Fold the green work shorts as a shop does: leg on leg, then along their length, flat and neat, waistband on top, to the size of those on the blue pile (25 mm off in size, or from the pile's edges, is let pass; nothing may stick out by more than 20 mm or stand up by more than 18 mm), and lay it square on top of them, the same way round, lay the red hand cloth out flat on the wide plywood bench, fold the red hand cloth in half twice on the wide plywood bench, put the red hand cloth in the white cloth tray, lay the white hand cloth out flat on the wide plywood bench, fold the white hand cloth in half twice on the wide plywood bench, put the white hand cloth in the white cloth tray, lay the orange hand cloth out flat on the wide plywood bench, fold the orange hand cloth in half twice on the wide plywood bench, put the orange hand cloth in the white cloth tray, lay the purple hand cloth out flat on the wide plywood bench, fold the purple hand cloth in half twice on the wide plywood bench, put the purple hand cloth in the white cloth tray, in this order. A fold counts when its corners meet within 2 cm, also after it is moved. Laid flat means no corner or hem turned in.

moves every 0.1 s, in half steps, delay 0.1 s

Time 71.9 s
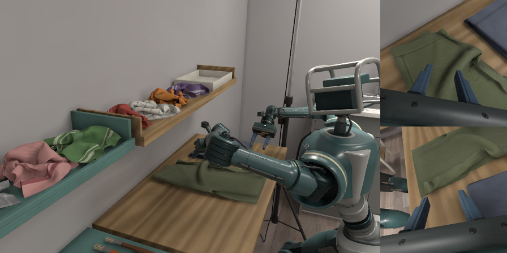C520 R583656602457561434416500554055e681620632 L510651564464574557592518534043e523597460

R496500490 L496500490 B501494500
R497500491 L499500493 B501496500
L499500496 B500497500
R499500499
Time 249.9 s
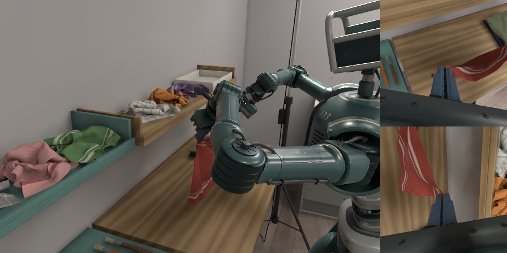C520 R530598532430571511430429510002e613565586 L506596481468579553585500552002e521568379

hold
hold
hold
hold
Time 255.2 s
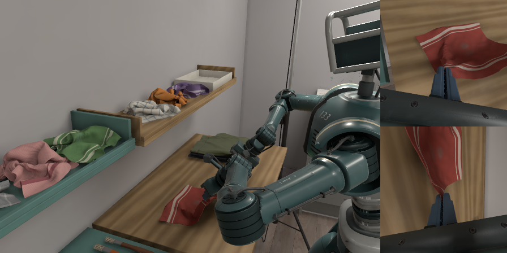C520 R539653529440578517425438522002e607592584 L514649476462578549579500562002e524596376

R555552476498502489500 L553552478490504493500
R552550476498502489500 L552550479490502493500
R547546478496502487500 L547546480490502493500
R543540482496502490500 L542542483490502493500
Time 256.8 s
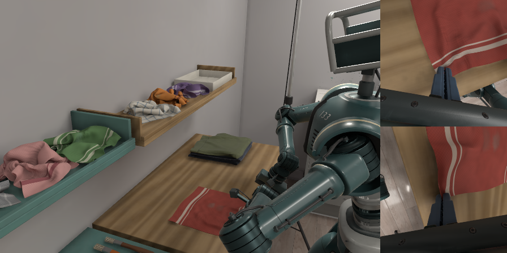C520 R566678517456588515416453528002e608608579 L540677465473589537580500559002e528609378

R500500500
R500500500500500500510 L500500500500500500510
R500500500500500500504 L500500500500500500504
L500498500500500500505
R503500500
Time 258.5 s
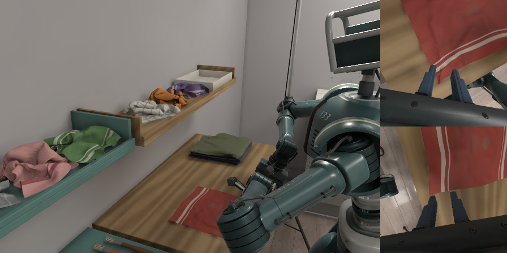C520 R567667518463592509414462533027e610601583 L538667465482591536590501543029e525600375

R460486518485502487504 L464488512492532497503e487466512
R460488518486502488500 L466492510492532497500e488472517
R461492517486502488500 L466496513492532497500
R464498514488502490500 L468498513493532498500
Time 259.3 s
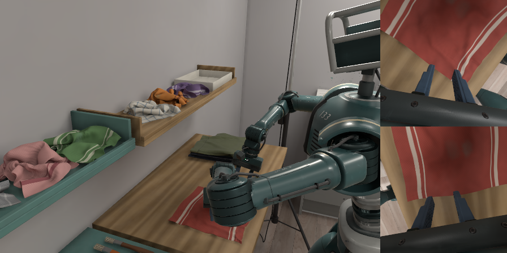C520 R550664525480597490410485540038e610593585 L523664470501596529600500496035e520589382

R467508514489500491500 L474506513499532501504
R468510513490500493500 L473508512497532503500
R473512512489500494500 L476508512496530501500
R480512511492498494500 L481506509497522500500
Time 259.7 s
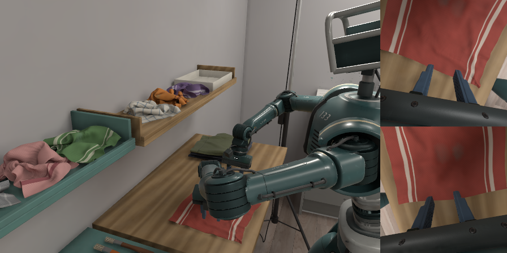C520 R543665528486597481409495541038e607592584 L518666473507596526596500471039e518589387

R486508508496498496500 L490506507500514500500
R493502501499500499500 L494504503
hold
R500500500
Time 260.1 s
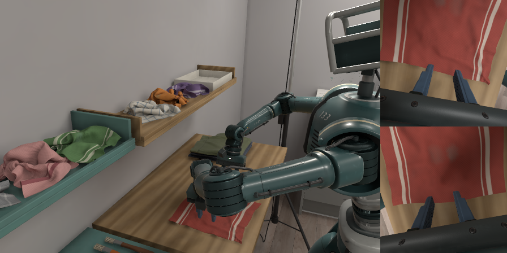C520 R540667530490597477408500540038e605594583 L515667474511596524592500460039e518590390

hold
hold
R501508501 L500508500499502501500e498498507
R501516501500502500500 L500516503e498502510
R501524501 L497522506500502500500e498508513
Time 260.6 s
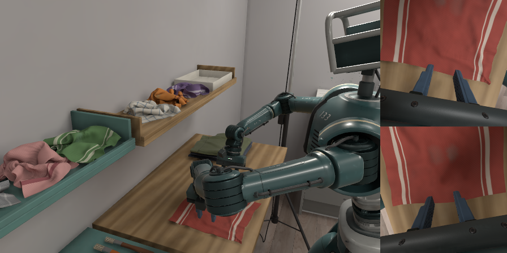C520 R540668530489597477408500540038e605594583 L515667474510597524591500459039e518590391

R501528504500502500500 L497528506
R501528504500504500500 L497530506500502500500
R501528501 L497528506
R501524501 L498524504500502500500
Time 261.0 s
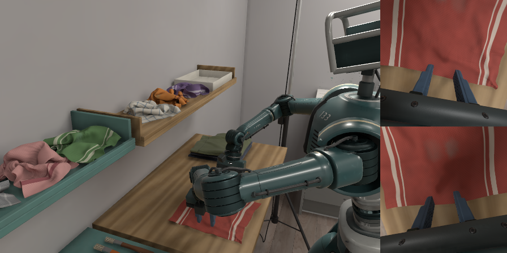C520 R540673530489597477409500542038e605597582 L514673475511597524591500458039e517592394

R500518503500502500500 L499520501500502500500
R500510500 L500510503
R501504499
L500500500
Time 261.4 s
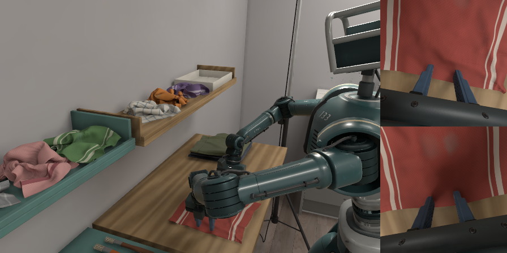C520 R540677531489597477410500543038e605599581 L514677476511597523590500457039e517594395

hold
hold
R500502500 L500502500
R500506500 L500506500
R500508500 L500508500
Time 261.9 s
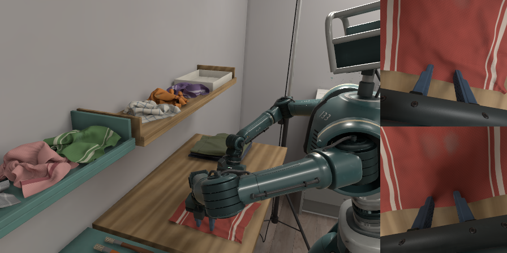C520 R540678531489597477410500543038e605599581 L514678476511597523590500457039e517595395

R500506500500500500492 L500506500500500500491
L500504500
R500504500 L500504500
R500506500 L500506500
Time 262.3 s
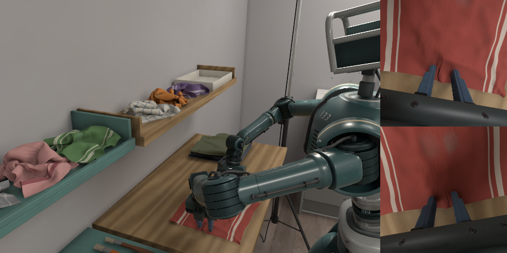C520 R540678530488597477410500543030e605599581 L514679476511597523590500457030e518595396

hold
L500508500
R500508500499500499492 L500508500500500500490
hold
R501506501 L500506500
R501506501500500500497
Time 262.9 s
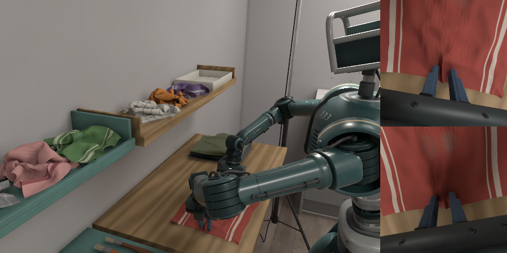C520 R540678530489596476410500543022e605599581 L514679476511597524590500457020e518595396

hold
hold
R501508501501500499493 L499508499499500501492
hold
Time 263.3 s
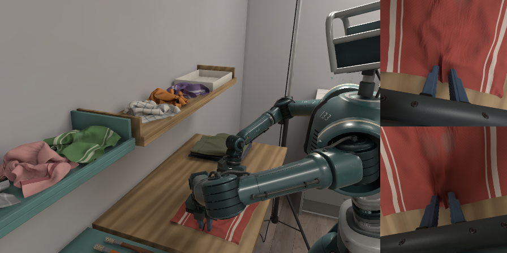C520 R540678530488596476410500543015e606599581 L514679476511597524590500457020e518595396

hold
R500506503 L499506499
R500506503500500500494 L499506499500500500494
R501506501500500500494 L499508499500500500494
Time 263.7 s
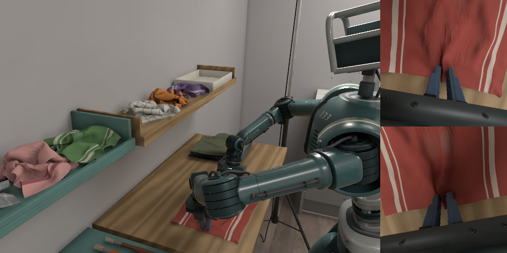C520 R540678530488597477410500543009e605599581 L514679476511597523590501457009e518595396

hold
R500508500499500499495
L500506500
R501506501501500499500
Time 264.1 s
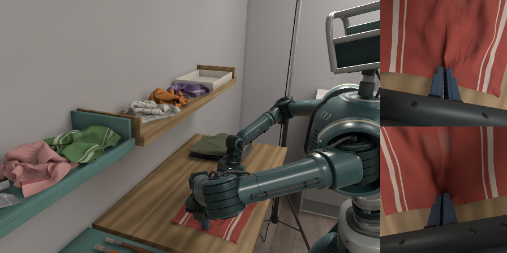C520 R540678531488596476410500543002e606599581 L514679476510597523590501457004e518595396

L500508500
hold
R500508500
hold
hold
L500506500
R501506501
L500508500
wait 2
R500508500 L501506499
hold
L500508500499500499495
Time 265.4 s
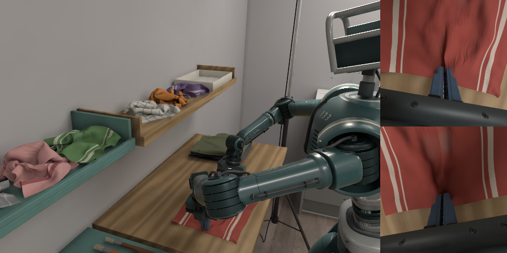C520 R540678531488597477410500543002e605599581 L514679476510597523590501457004e518595396

hold
R501506501
hold
hold
R500508500
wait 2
R501500501 L501500499500500500500
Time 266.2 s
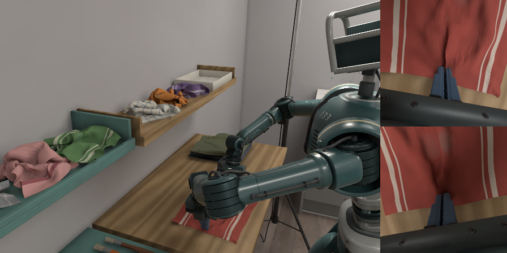C520 R540678531488597477410500543002e605599581 L514679476511597523590500457002e518595396

R500492503500498500500 L500492497501500501500
R496476504500498503500 L499476499503498503500
R496462504501498504500 L497460500503498503500
R494456505501496504500 L496454501503498503500
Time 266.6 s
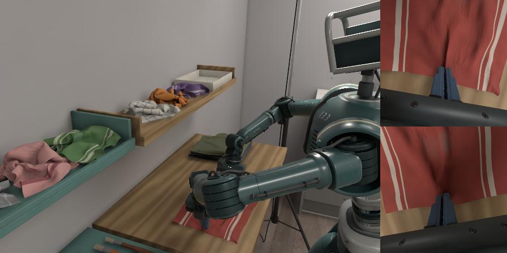C520 R540676531488596477410499543002e606598582 L514676476509597524591502457002e518594394

R490456507503496503500 L494456500501496504500
R487456507503498503500 L494456500501498504500
R487456507503498506500 L493456504504498504500
R484458507503498506500 L489456505503498506500
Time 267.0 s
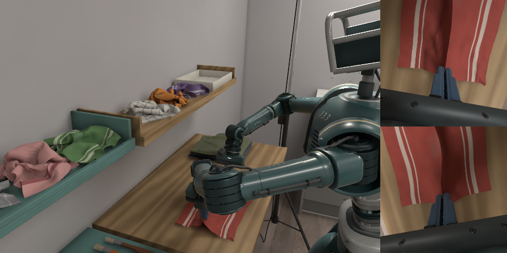C520 R538666532486597478409496541002e607594583 L513666476506596526591505459002e517589392

R480456508503500506500 L484456507503500506500
R478458509503500506500 L478458509503500506500
R477460511503500506500 L476460512503500506500
R476464512503500506500 L473464512503500506500
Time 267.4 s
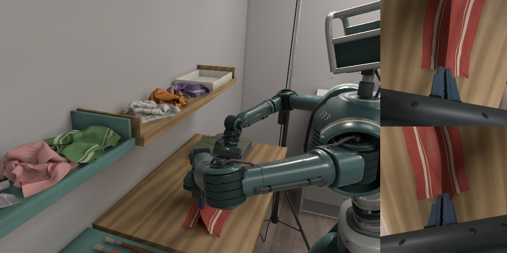C520 R534656534481596480409491540002e607590584 L509656478502596528591510460002e517585390

R473466512503500506500 L471466513503500506500e497480511
R470470512503500509500 L468472513501500507500
R466474516503500509500 L466476516503500509500
R463480516504500507500 L463480516504500507500
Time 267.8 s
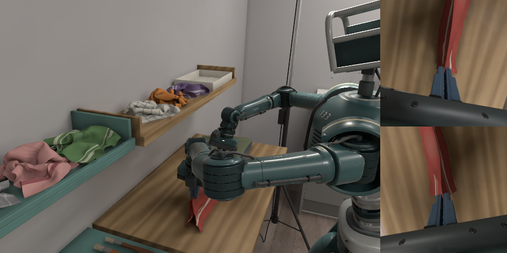C520 R528649537477596482409486540002e605587583 L503649480498596529591515460002e517581392

R464484514504500507500 L463482516504500507500
R473488512503500506500 L473488512503500506500
R481492509 L481492509501500504500
R490498504
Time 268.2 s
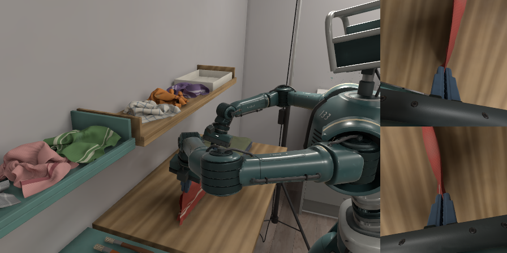C520 R520645540472595484410480539002e602586582 L495645484493595532590520460002e516580394

hold
hold
L500500500
hold
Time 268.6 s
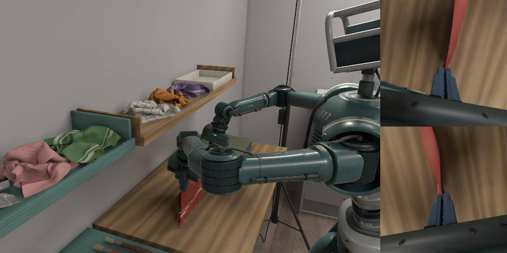C520 R519645540472595484410480539002e602586582 L494645484492594532590521461002e516580395

hold
hold
hold
hold
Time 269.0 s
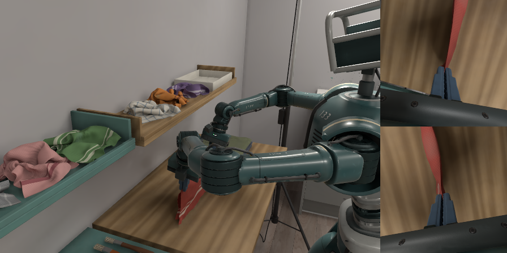C520 R519645540472595484410480539002e602586582 L494645484492595532590521461002e516580395

hold
hold
hold
hold
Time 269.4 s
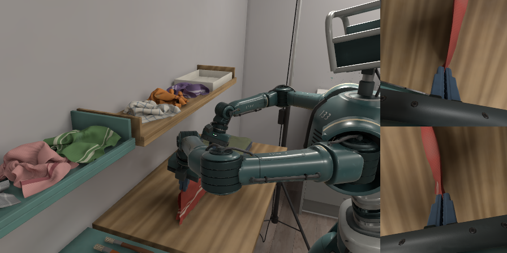C520 R519645540472595484410480539002e602586582 L494645484492595532590521461002e516580395

hold
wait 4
R504502499501500501500 L504504499501500501500
R510506496501500504500 L510508496
R519512491503500506500 L517514492501500504500
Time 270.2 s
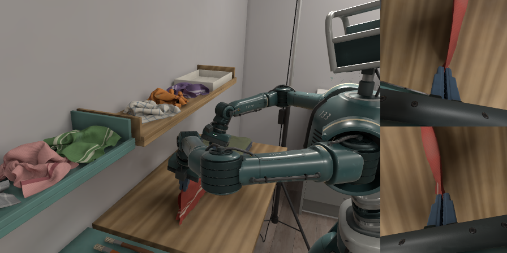C520 R520645540472595484410479539002e602586582 L494645484492594532590521461002e516580395

R524518488503502506500 L524518491503500506500
R529522487503502506500e520502509 L529520490504500507500
R530524488503500509500 L529522487504500507500
R527524488503498509500 L530524485503500506500
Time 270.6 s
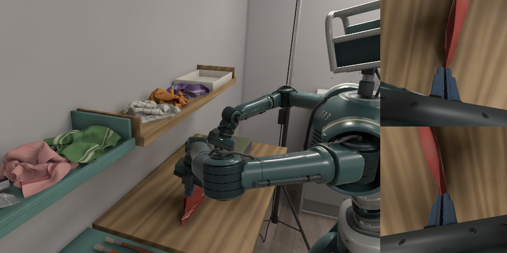C520 R525649538467594486412475540002e606587584 L499649482488593534589526461002e517582391

R529526487504500507500 L530524488503500506500
R529524487504500507500 L529526490504500507500
R530526488503500506500 L529528487504500507500e505510487
R527528488503500506500 L529526487503500506500
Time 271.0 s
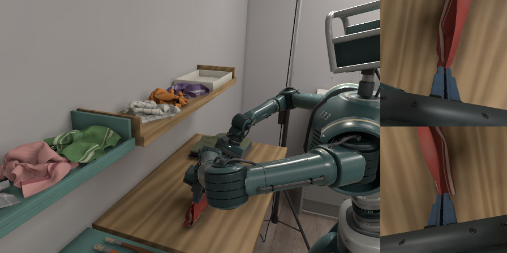C520 R531654535462592489413468538002e611589586 L506654479483592536587531462002e518584387

R526528490503500506500 L527526488503500506500
R526528490503500506500 L526528490503500506500
R527528488503500506500 L526530487503500506500
R527528488503500506500 L526528487503500506500
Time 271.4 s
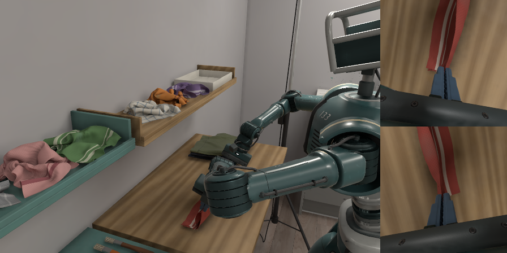C520 R537660533458590490415464538002e615593586 L512660477479590538586536463002e519587385

R527528488503500506500 L527526488503500506500
R527528488503500506500 L527528488501500507500
R527528488503500506500 L527528488501500507500
R527528488503500506500 L527528488503500506500
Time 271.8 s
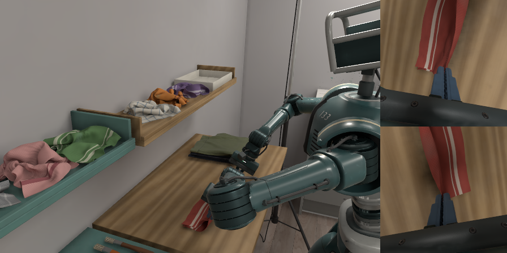C520 R543666530454588492416459537002e618597586 L518666474475588540584541463002e521593383

R527526488504500507500 L527526488504500507500
R527526488504500507500e513516499 L527524488504500507500e507522493
R529524487503500506500 L529524487503500506500
R529522487503500506500 L529524487503500506500
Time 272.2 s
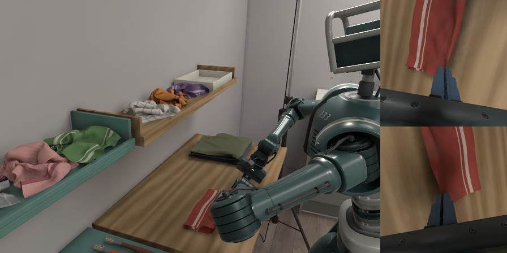C520 R549672527449586494419454536002e621601586 L524672471470586542581546464002e522598381

R529520490503500506500 L527520488503500506500
R523514492501500504500 L522514491501500504500
R513508493501500504500 L513508493
R506504497 L506504497
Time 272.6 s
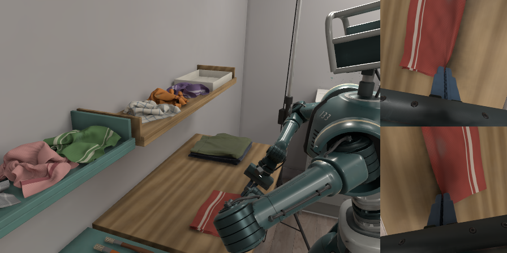C520 R555676525446584495421451535002e625605585 L530676469467584543580549465002e525603379

R501502499500500500500 L501502499501500501500
L500500500
hold
R499500501500500500510 L500500500500500500510
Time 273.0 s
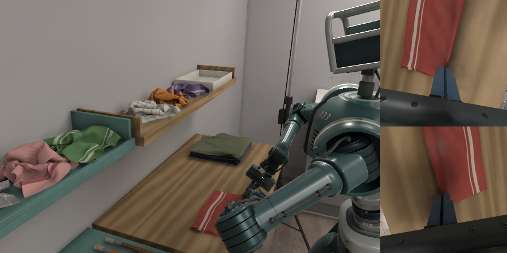C520 R556677524445583496421450535002e625606585 L531677468466583544579550465002e525604379

R499500501500500500504 L500500500500500500504
R500500500500500500505 L500500500500500500505
R504502499 L500498500
R501498499500500500509 L503496500499500499505
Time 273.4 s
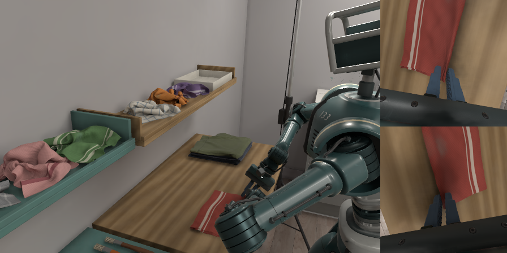C520 R556677524445583496421450535009e625606585 L531677468466583544579550465012e525604379

R501494499 L503494500
R506494497500500497508 L503492500499500501512
R504488499 L503488497499500499500
R507484496499500499506 L507482496499500499506
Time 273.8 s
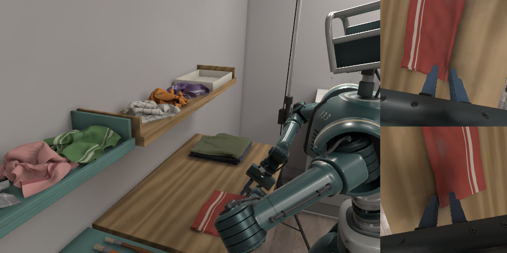C520 R556676524446584496421450535025e625606585 L531676468466584543579550465024e525604379

R510476496497500497500 L511476495499500499500
R513472496499500496500 L514474495499500496503
R511478495 L509478495
R507486496499500499500 L506486497
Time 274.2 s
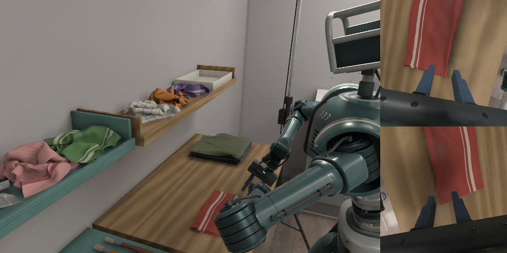C520 R558671523447585495420452535031e626603586 L534671467468585542581548465033e525601378

R501492499 L504494499
R500496500500500500503
L500500500
hold
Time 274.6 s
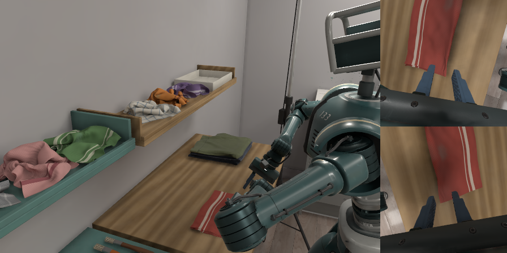C520 R559669523448585495419453536034e626602587 L534669467469585542581547465033e525601377

R500502500
hold
hold
hold
R496498498499504499500 L500498500501496499500
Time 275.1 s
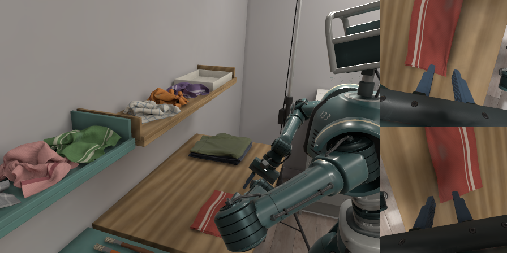C520 R559669523448585495419453536034e626602587 L534669467469585542581547465033e525601377

R492496500497510497500 L500496500503492497500e498496504
R484492498496518493500 L501496501504484496500
R479490498493526490503 L503494503507478493503
R475490496492528488500 L503494503509474492500
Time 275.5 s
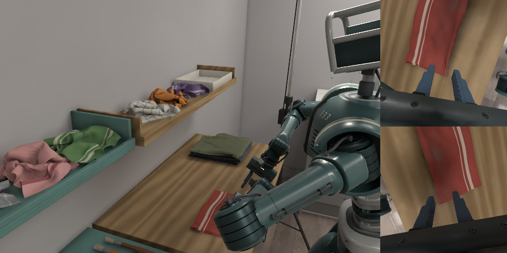C520 R557668522451587498422457545034e623603586 L535668467467585541585546473033e524601378

R475490496492530488500 L504492504510474493500
R475492496492530488500 L505494506509474495500
R473492495490530490500 L504494507509472495500
R473492495492532488500e458500484 L505494511510472493500
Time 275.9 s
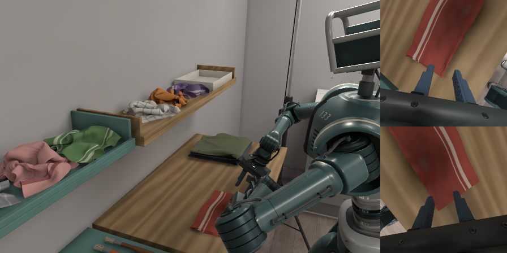C520 R551666522459591502431467565037e615605583 L536667468463584540590543495036e525605379

R475494494492530488503 L505494511510474493503
R473494492492530488500 L505496511509474495500
R473496492491530487500 L507498513507474493500
R472496491490530490500 L505498514509472492500
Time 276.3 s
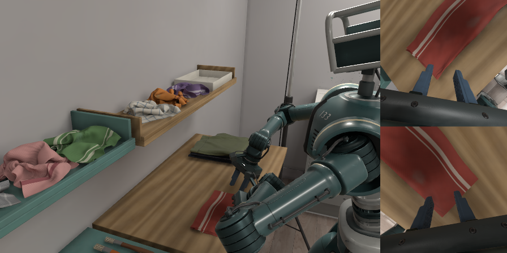C520 R545664520468595505446478581040e606605579 L537666471459583538591538516039e526610383

R472496491490530490500 L505498514510472493500e501520524
R475498491492530488500 L505498514509474495500
R473498489492530488500 L505498514509474495503
R472500488492530488503 L507498516510472493500
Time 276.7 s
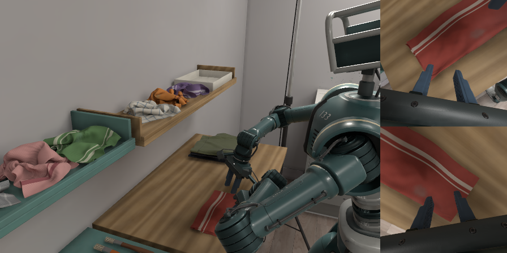C520 R539664518478597505465488593040e599607575 L538665474455582535587531538039e526615388

R472502488493530487500 L507500516510472493500e503520530
R473502489493530487500 L506500519510474493500e496508534
R472500488493530487500 L506502521511472495500e493504539
R472502485496530487500 L503502524511472495500e499508540
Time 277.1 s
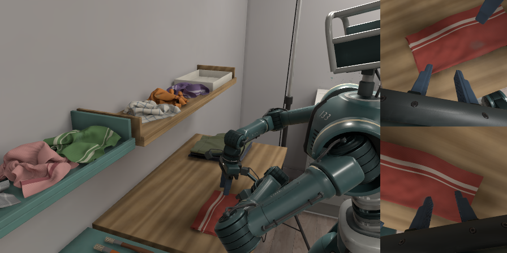C520 R533664516488599503487495599043e592609569 L539665478452582532578523558042e527619395

R472504485496530487500 L503500527511472495500e502512540
R472504485495530486500 L506502530513472493500e506516541
R472504485495530486500 L506504533513472493500e507516543
R469506482496530487500 L505504534511472495500e511518544
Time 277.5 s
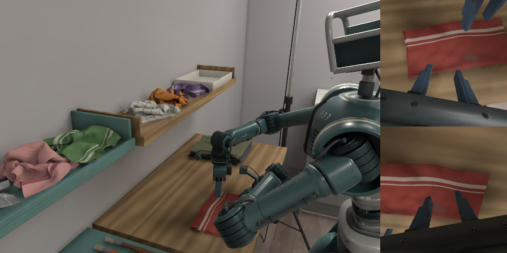C520 R527665512500600501510499599043e585610561 L541666484449581529564513575042e527621404

R469506482496530487500 L506504536510472493500e513516546
R472506482496528487500 L506504536510472493500e507506546
R474508484496526487500 L505504534511474495500e501498545
R479506487497520491500 L502504526509482497500e499494534
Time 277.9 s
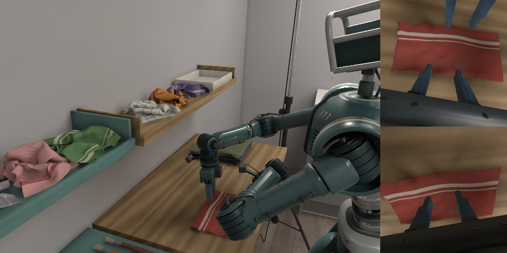C520 R520666508510599497532500595043e578610552 L542666492447581524547504588042e529624415

R486502491499512496500 L501504516506490497500e499494520
R494500497499506499500 L501502507e500496508
L500500503500498500500e500498506
hold
